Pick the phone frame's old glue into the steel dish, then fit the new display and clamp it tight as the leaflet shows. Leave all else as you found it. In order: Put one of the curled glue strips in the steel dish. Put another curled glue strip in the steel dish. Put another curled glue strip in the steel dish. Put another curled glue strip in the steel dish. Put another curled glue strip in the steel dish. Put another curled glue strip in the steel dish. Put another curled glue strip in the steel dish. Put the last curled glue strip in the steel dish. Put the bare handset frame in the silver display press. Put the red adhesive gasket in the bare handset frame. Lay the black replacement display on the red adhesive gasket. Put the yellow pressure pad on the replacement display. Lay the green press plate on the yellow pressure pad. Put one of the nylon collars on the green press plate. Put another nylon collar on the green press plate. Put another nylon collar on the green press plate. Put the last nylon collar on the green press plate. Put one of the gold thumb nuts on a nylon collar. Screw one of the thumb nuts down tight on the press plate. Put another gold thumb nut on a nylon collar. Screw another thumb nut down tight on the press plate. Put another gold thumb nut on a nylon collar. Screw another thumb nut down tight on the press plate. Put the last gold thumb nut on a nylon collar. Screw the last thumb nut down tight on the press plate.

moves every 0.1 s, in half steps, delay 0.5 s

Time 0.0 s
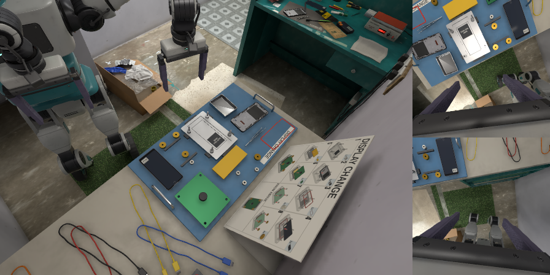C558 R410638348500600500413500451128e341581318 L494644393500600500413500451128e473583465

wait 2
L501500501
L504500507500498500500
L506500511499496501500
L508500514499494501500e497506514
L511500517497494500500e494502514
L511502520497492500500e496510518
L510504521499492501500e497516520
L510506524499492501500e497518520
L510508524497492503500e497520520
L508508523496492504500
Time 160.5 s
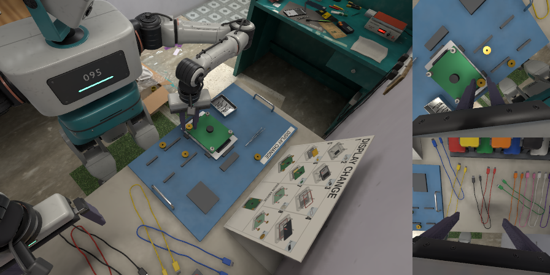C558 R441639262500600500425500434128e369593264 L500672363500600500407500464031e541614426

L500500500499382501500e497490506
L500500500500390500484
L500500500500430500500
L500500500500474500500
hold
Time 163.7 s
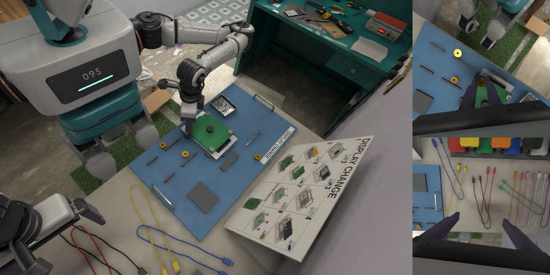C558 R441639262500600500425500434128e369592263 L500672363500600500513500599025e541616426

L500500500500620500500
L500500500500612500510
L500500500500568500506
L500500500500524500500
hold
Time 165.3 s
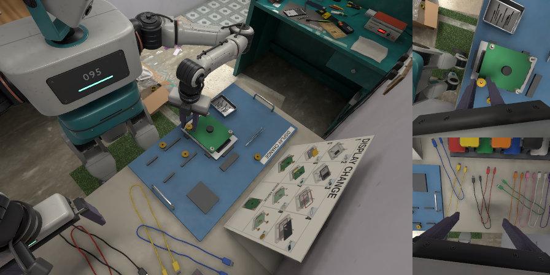C558 R441639262500600500425500434128e369593263 L500672363500600500598500482031e541617425

L501500499500382500500
L500500500500382500500
L500500500500382500500
L500500500500382500500
L500500500500382500500e500490500
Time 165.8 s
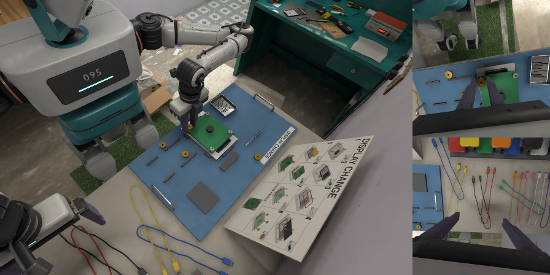C558 R441638262500600500425500434128e369593263 L500672364500600500560500580031e541616426

L500500500500382500500
L500500500500382500500
L500500500500382500500
L500500500500382500500
L499500499499382501500
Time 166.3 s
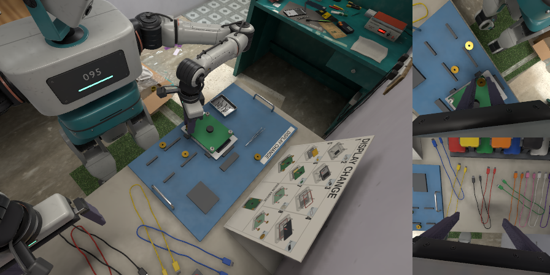C558 R441639262500600500425500434128e369593263 L500672363500600500453500588031e541615426

L500500500499382501500e499492501
L500500500500382500500
L500500500501382501500
L500500500501382501500
L500500500500382500500
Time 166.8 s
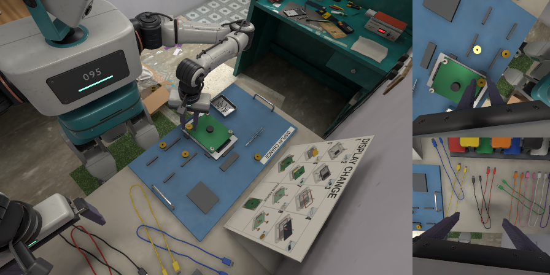C558 R441639262500600500425500434128e369593263 L500672363500600500400500496031e541614426

L500500500500382500500e501494501
L500500500500382500500
L500500500500380500500
L499500501500390500484
L499500501500432500500
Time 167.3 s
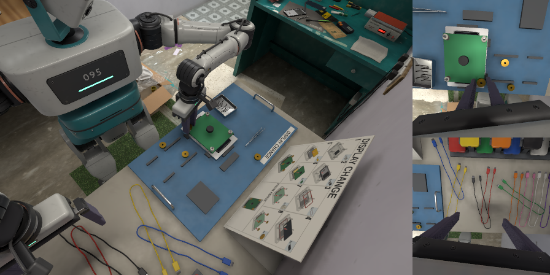C558 R441638262500600500425500434128e369593263 L500672363500600500460500408031e541613426

L500500500500476500500
hold
hold
hold
hold
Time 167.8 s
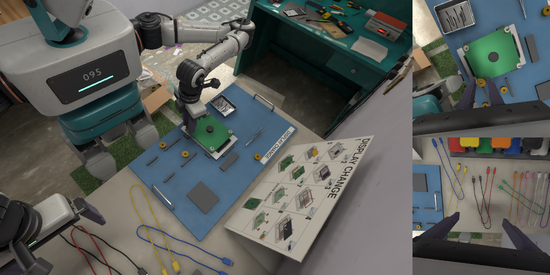C558 R441639262500600500425500434128e369593263 L500672363500600501560500420029e541613426

L500500500499550499500e500494506
L500500500500598500500
L500500500500616500500
L500500500500618500500
L500500500500618500500
L500500500500618500500e501498501
L500500500500618500500
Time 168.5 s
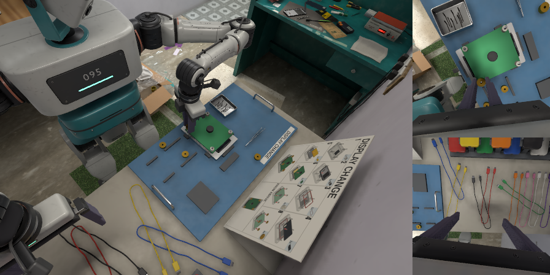C558 R441639262500600500425500434128e369593263 L500672363500600500541500409024e541612426

L500500500500618500500
L500500500500618500500
L500500500500618500500
L500500500500618500500e500496500
L500500500500618500500
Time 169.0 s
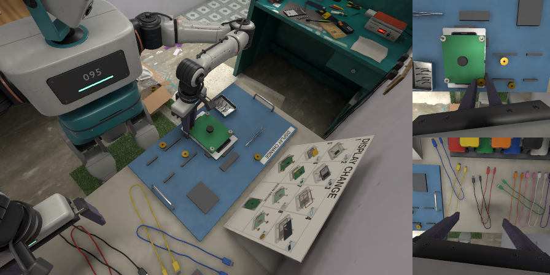C558 R441639262500600500425500434128e369593263 L500672363500600500436500423024e541613426

L500500500500618500500
L500500500500618500500
L500500500500618500500
L500500500500618500500
L500500500500618500500e500498500
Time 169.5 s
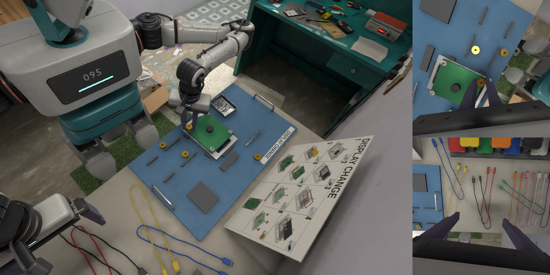C558 R441639262500600500425500434128e369593263 L500672364500600500403500524024e541614426

L500500500500618500500
L500500500500620500500
L500500500499620499500
L500500500499618499500
L500500500500618500500e500498500
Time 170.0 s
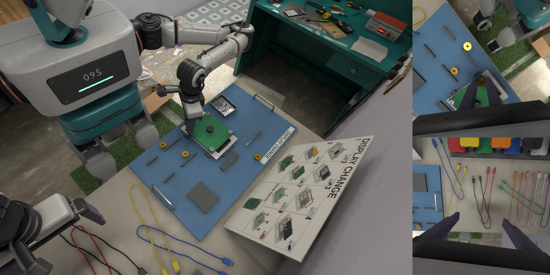C558 R441638262500600500425500434128e369593264 L500672363500600500479500598024e541616426

L500500500500618500500
L500500500500618500500
L500500500500618500500
L500500500500610500510
L500500500500568500507
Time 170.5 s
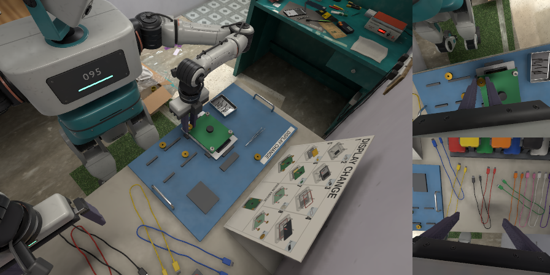C558 R441639262500600500425500434128e369592263 L500672363500600500579500561024e541616426

L500500500500524500500
hold
hold
L500500500500500500500
hold
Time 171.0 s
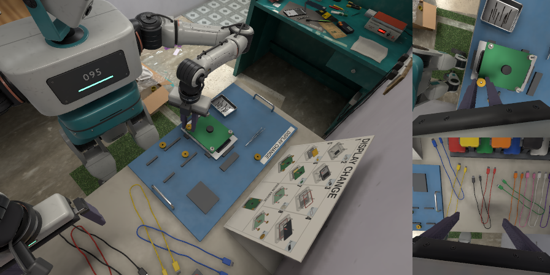C558 R441638262500600500425500434128e369593263 L500672363500600500592500462024e541617426

hold
L500500500500450500500e500494500
L500500500500400500500
L500500500500384500500
L500500500500382500500
L500500500500382500500e500492500
L500500500500382500500
L500500500500382500500
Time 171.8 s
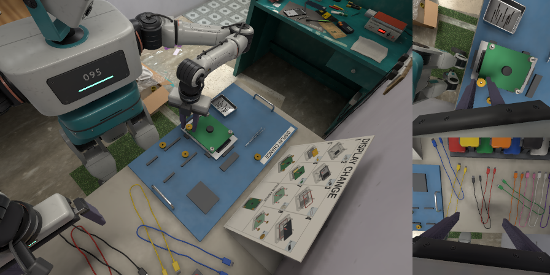C558 R441639262500600500425500434128e369593263 L500672363500600500598500482031e541617426

L500500500500382500500
L500500500500382500500
L500500500500382500500e500490500
L500500500500382500500
L500500500500382500500
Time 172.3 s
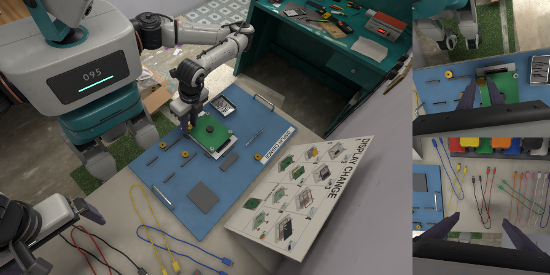C558 R441638262500600500425500434128e369593263 L500672363500600500559500581031e541616426

L500500500500382500500
L500500500500382500500
L500500500500382500500
L500500500500382500500e501492501
L500500500499380501500
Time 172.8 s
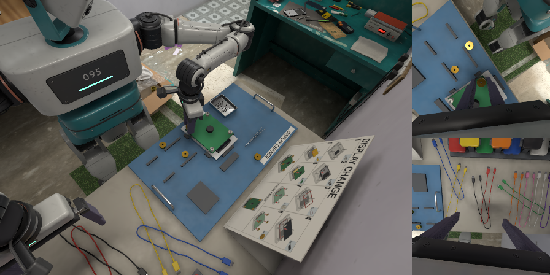C558 R441638262500600500425500434128e369593263 L500672363500600500453500588031e541615426

L500498500499380501500
L500500500501382501500
L500500500501382501500
L500500500500382500500e501492501
L500500500500382500500
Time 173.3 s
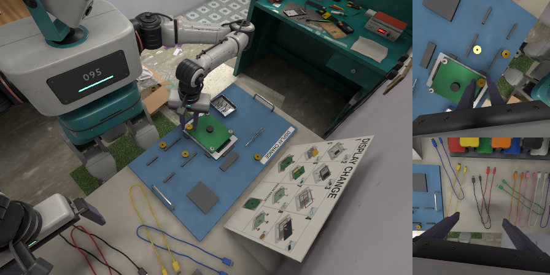C558 R441639262500600500425500434128e369593263 L500672363501600500400501496031e541614426

L500500500500382500500
L500500500500382500500
L500500500500382500500
L499500501500390500484e501494501
L500500500500432500500
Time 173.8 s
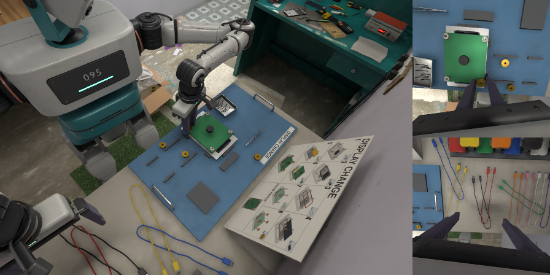C558 R441638262500600500425500434128e369593263 L500672363500600500461500408031e541613426

L500500500500476500500
hold
hold
hold
hold
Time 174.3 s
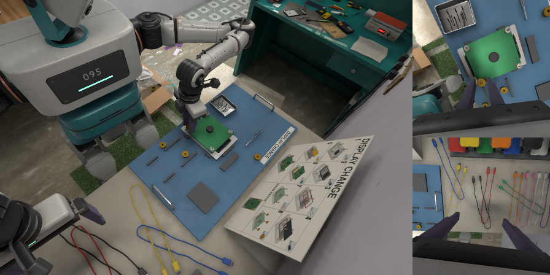C558 R441638262500600500425500434128e369592263 L500672363500600501560500420031e541613426

L500500500499550501500
L500500500499600501500
L500500500499616499500
L500500500499618499490e501498499
L500500500500618500500
L500500500500618500500
L500500500500618500500
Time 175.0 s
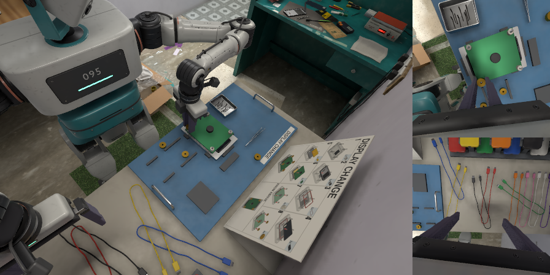C558 R441639262500600500425500434128e369592263 L500672363500600500552500414023e541613426

L500500500500618500500
L500500500500618500500e501496501
L500500500500618500500
L500500500500618500500
L500500500499618499500
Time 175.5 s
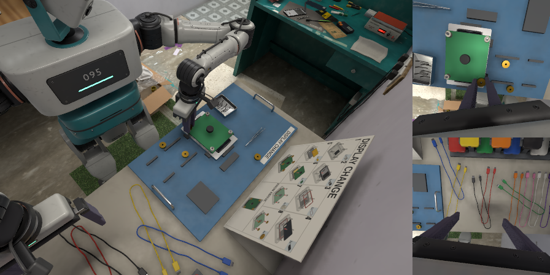C558 R441638262500600500425500434128e369593263 L500672363500600500446500416023e541613426

L500500500499618499500
L500500500500618500500
L500500500500620500500e500500500
L500500500500620500500
L500500500500618500500
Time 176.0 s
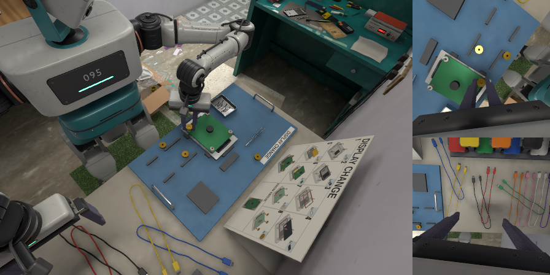C558 R441639262500600500425500434128e369593264 L500672363500600500401500512023e541614426

L500500500500618500500
L500500500499618499500e499496499
L500500500499618499500
L500500500500618500500
L500500500500618500500
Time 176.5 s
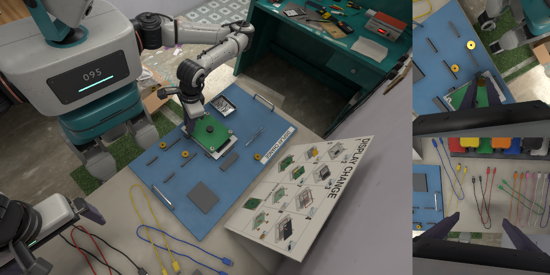C558 R441638262500600500425500434128e369593263 L500672363500600500469500595023e541615426

L500500500500618500500
L500500500500618500500e500502500
L500500500500618500500
L500500500500610500510
L500500500500570500508
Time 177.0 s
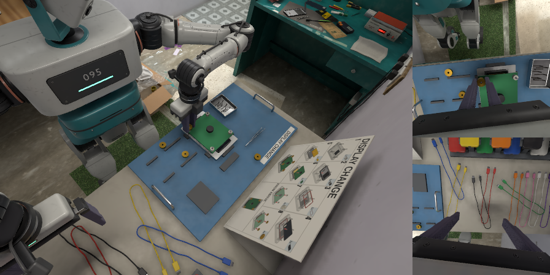C558 R441639262500600500425500434128e369593263 L500672363500600500572500570023e541616426

L500500500500526500500
hold
hold
hold
hold
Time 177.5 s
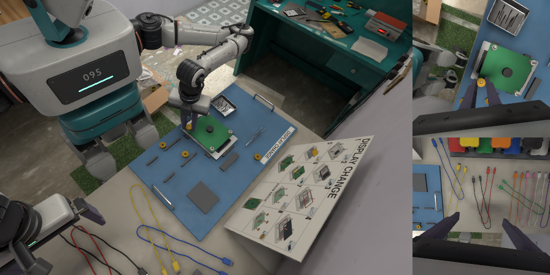C558 R441639262500600500425500434128e369593263 L500672363500600500595500468023e541617426

hold
L500500500500450500500e500494500
L500500500500400500500
L500500500500384500500
L500500500500382500500
L500500500500382500500e500494500
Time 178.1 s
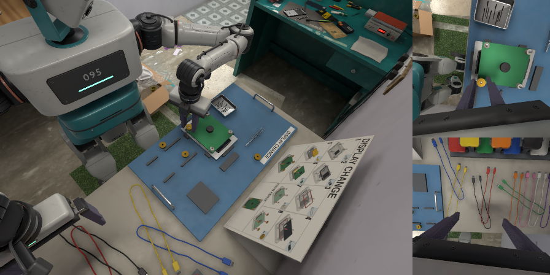C558 R441638262500600500425500434128e369593263 L500672363500600500590500457031e541617425

L500500500500382500500
L501500499500382500500
L500500500500382500500
L500500500500382500500e500494500
L500500500500382500500
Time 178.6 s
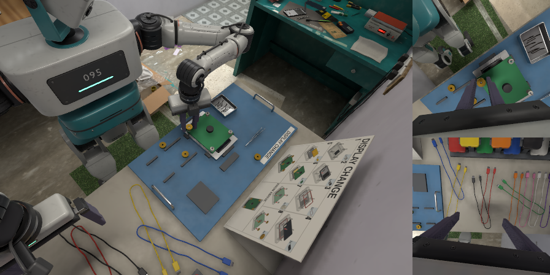C558 R441638262500600500425500434128e369593264 L500672364500600500588500547031e541617426

L500500500500382500500
L500500500500382500500
L500500500500382500500e500492500
L500500500500382500500
L500500500500380500500
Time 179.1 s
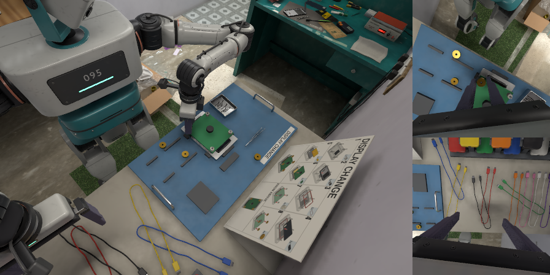C558 R441639262500600500425500434128e369593264 L500672363500600500496500600031e541616426

L500500500500380500500
L500500500500382500500
L500500500499382501500e499494501
L500500500499382501500
L500500500500382500500
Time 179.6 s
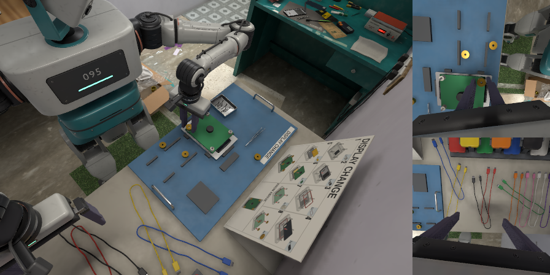C558 R441638262500600500425500434128e369592263 L500672363500600500408500539031e541614426

L500500500501382501500
L500500500499382501500e500492503
L500500500500382500500
L500500500500382500500
L500500500500382500500
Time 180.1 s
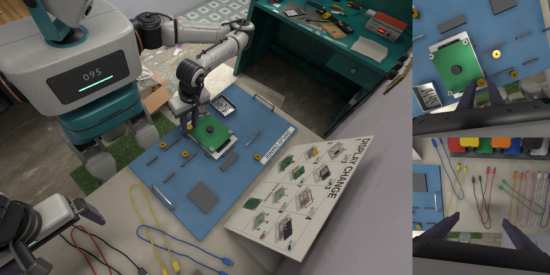C558 R441639262500600500425500434128e369593263 L500672363500600500425500434031e541614426

L499500501499390501484
L499500501499432501500
L500500500500476500500
hold
hold
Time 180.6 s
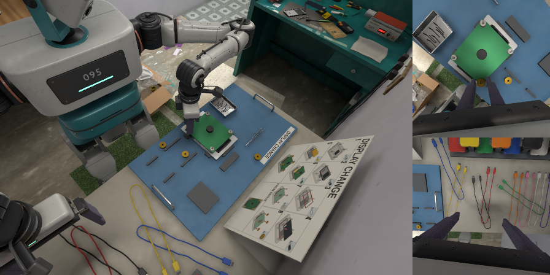C558 R441638262500600500425500434128e369593263 L501672363500600500527500404031e541613426

L500500500500500500500
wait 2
L500500500500550500500e501496499
L500500500500600500500
L500500500500616500500
L500500500500618500500
L500500500500618500500e500498497
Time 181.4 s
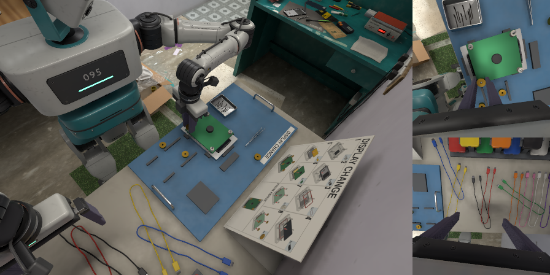C558 R441638262500600500425500434128e369593263 L500672364500600500564500423025e541613426

L500500500500618500500
L500500500500618500500
L500500500500618500500
L500500500500618500500
L500500500500618500500e501496501
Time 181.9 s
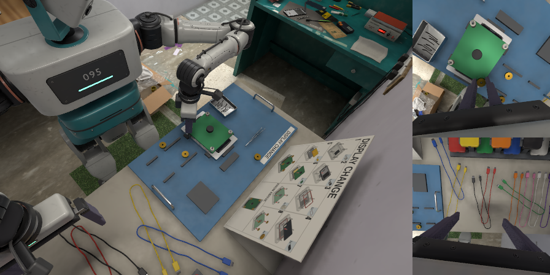C558 R441639262500600500425500434128e369593263 L500672363500600500488500401025e541614426

L500500500499620499500
L500500500499620499500
L500500500500618500500
L500500500501618499500
L500500500500618500500
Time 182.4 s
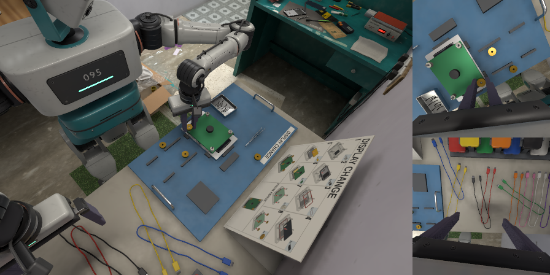C558 R441638262500600500425500434128e369593263 L500672363500600500405500468025e541615426

L500500500500618500500e500498500
L500500500500618500500
L500500500500618500500
L501500499500618500500
L501500499500618500500
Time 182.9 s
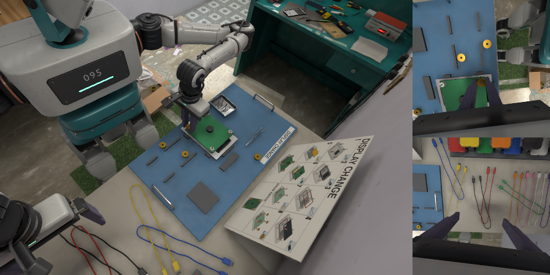C558 R441638262500600500425500434128e369593264 L500672363500600500430500572025e541615426

L501500499500618500500e500498500
L501500499500620500500
L500500500500620500500
L499500501500618500500
L499500501500620500500
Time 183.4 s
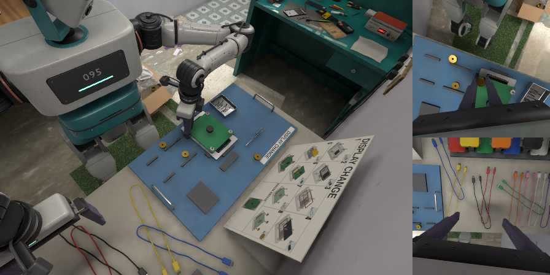C558 R441639262500600500425500434128e369593263 L500672364500600500534500594025e541616425

L501500501500612500507e500498503
L500500500500572500500
hold
L500500500500506500500
hold
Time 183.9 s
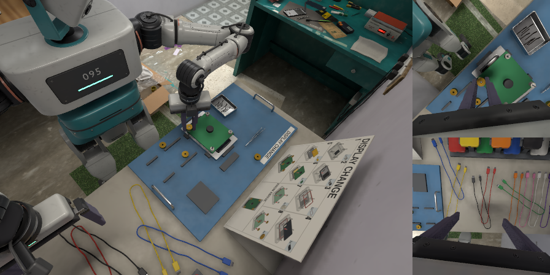C558 R441639261500600500425500434128e369592263 L500672363500600500599500511024e541617425

hold
hold
hold
L500500500500458500500
L500500500500416500500
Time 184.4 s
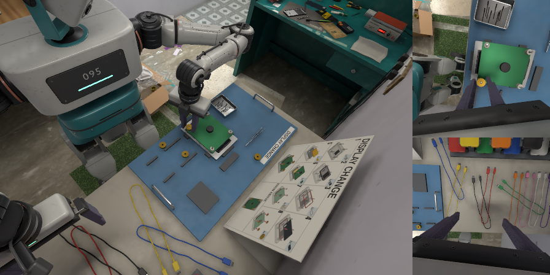C558 R441639262500600500425500434128e369592263 L500672363500600500590500457031e541617425

L500500500500400500500
L500500500500400500500
L500500500500400500500e500492500
L500500500500400500500
L500500500500402500500
L500500500500402500500
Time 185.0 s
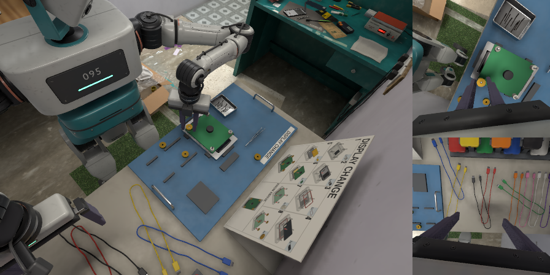C558 R441639262500600500425500434128e369592263 L500672363500600500600500496031e541617425

L500500500500400500500
L500500500500406500484
L500500500500442500500
L500500500500480500500
hold
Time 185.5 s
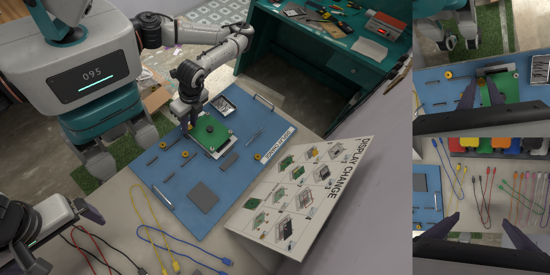C558 R441639262500600500425500434128e369592263 L500673363500600500561500579031e541616425

hold
hold
hold
L500500500500540500500e500492500
L500500500500582500500
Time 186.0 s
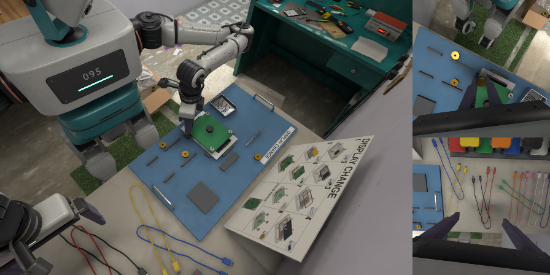C558 R441638262500600500425500434128e369592263 L500672363500600500511500599025e541616426

L500500500500596500500
L500500500500596500500
L501500499499596499500
L500500500500598500500
L500500500500598500500e501500504
L500500500500598500500
L500500500500598500500
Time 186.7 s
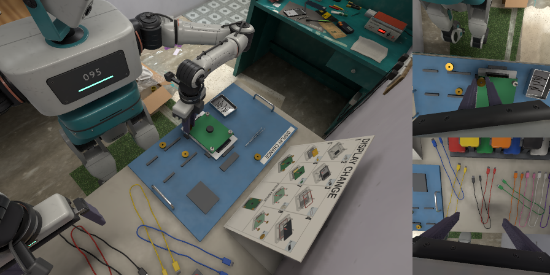C558 R441639262500600500425500434128e369593263 L500672364500600501556500583024e541616425

L500500500500590500506
L500500500500558500500
hold
hold
L500500500500502500500
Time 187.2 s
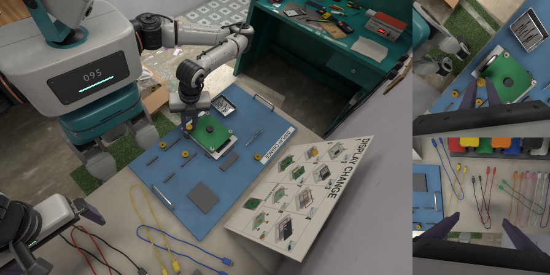C558 R441639262500600500425500434128e369593264 L500672363500600500600500507025e541617425

hold
hold
hold
hold
L500486500500500500507
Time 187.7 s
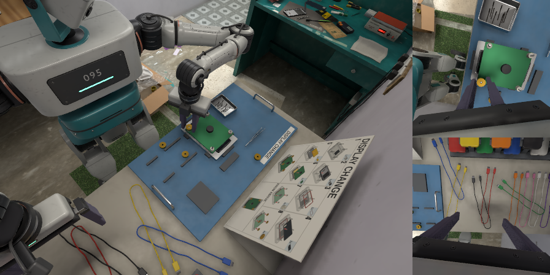C558 R441638262500600500425500434128e369593264 L500672363500600500593500464031e541617425

L499472499500496500500e501480496
L492470494500482500500
L479476487500462500500
L464488477500434500500
L451498467500412500500
L444510463500402500500
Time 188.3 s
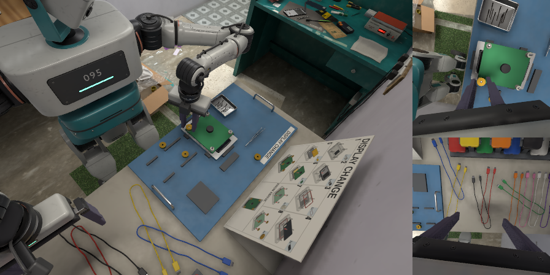C558 R441638262500600500425500434128e369593264 L500670363500600500593500464031e541617425

L444520463499398501500e491496425
L445538464499396501500e484506429
Re500500500 L445552467499402501500e484520432
L458546474499424501500e485522450
Re501502499 L472530483499448501500e489514466
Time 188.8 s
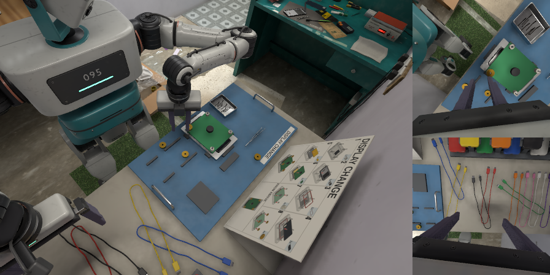C558 R441639262500600500425500434128e369593263 L491667357501600500598499519038e541613414

L486516491500474500500
L497504497500492500500
hold
hold
L499502501
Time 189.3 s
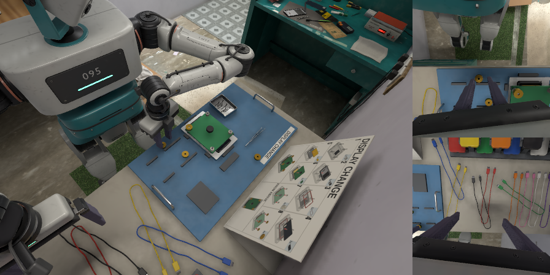C558 R441638261500600500425500434128e369592263 L478677349500600500552500586038e538616395

L499504501
L499508501
L500512500
L500514500
L500512500
